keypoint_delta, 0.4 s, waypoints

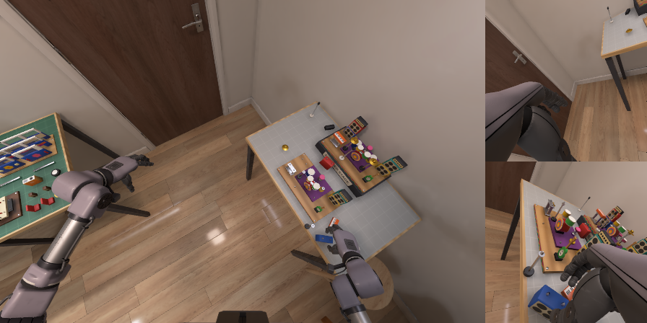R 358 820 -26, 0 100 0, 15 0 99, 43, tips 15 18 125, 23 76 126, 5 76 125, -11 40 66, -27 38 59. L -392 677 204, 0 100 0, -38 0 -93, 96, tips 15 12 123, 26 -105 124, 5 -106 125, -16 -106 122, -40 -102 103. Base. Head 0 69. Camera 1707, 0 93 36, 100 0 0

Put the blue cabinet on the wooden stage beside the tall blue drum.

R500527501500499504498499495t500503500i500498500m500498500r500500500l500500500 L500500500t500500500i500500500m500500500 B500500500
